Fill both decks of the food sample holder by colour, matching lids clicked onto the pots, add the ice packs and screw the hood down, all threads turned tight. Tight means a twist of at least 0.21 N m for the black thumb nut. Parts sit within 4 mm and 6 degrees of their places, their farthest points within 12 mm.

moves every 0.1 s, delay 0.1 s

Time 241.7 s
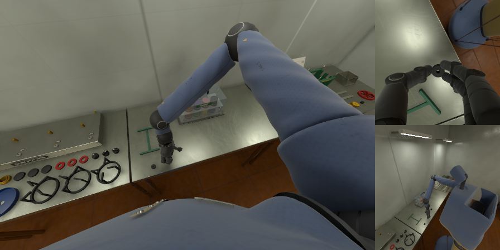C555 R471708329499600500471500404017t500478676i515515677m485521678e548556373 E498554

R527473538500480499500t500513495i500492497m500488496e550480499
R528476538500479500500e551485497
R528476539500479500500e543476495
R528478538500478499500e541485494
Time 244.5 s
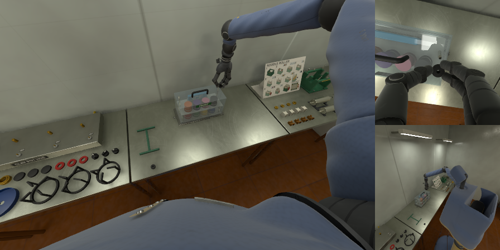C555 R558661451500600499591500543017t500479676i515515678m485520678e605530361 E498554

hold
hold
hold
hold
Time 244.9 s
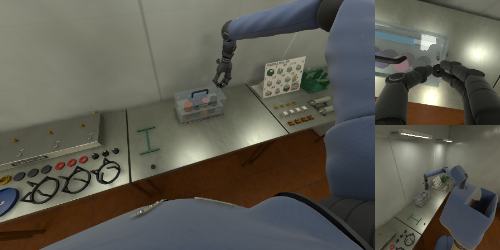C555 R559662451500600500590500543017t500479676i515515678m485520678e605530361 E498554

R496504504
R493508509
R493509509
R495508506
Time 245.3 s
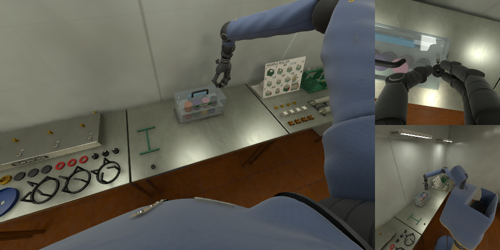C555 R557664454500600500590500543017t500479676i515515678m485520678e602532363 E498554

R497508502
R499508499
R499508497
R499508498
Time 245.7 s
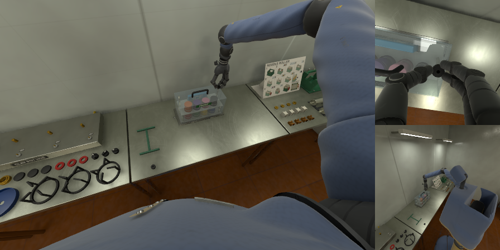C555 R556668455500600500590500543016t500479676i515515678m485520678e600535364 E498554

hold
hold
hold
hold
